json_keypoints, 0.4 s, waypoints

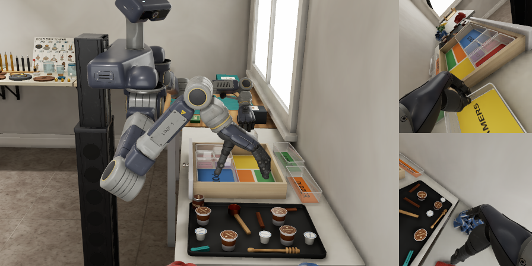R 351 -486 1069, 0 0 -100, 100 0 0, 96, tips 15 -12 123, 21 106 124, 4 106 125, -13 107 122, -28 104 102. L 462 391 852, 0 0 -100, 0 100 0, 0, tips 15 -41 124, 24 -53 126, 5 -54 125, -10 -41 57, -22 -41 52. Base. Camera 211 -1525 1531, 3 94 -33, 100 -2 2
{"right": {"points": [350.9, -486.6, 1189.5, 292.6, -486.5, 1069.6, 408.6, -486.5, 1069.3], "thumb": [14.9, -12.0, 123.1], "index": [21.1, 105.6, 124.2], "middle": [3.9, 106.3, 125.3], "ring": [-12.6, 106.7, 121.6], "little": [-28.2, 104.4, 102.2]}, "left": {"points": [461.9, 391.0, 972.2, 462.2, 401.0, 852.2, 462.2, 381.0, 852.2], "thumb": [14.6, -41.5, 124.4], "index": [23.7, -52.8, 125.6], "middle": [5.3, -53.5, 124.6], "ring": [-10.0, -41.0, 56.9], "little": [-21.8, -40.8, 52.1]}, "base": [0.0, 0.0, 0.000]}

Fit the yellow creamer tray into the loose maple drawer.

{"right": {"points": [350.6, -486.9, 1189.4, 292.4, -486.7, 1069.5, 408.4, -486.8, 1069.3]}, "left": {"points": [465.2, 347.8, 1047.5, 465.7, 360.3, 927.7, 465.6, 340.3, 927.3], "thumb": [20.9, -82.3, 99.7], "index": [18.5, -31.7, 114.8], "middle": [4.9, -35.7, 113.9], "ring": [-10.0, -42.8, 55.7], "little": [-21.5, -40.9, 52.0]}, "base": [-0.2, 0.1, 0.000]}
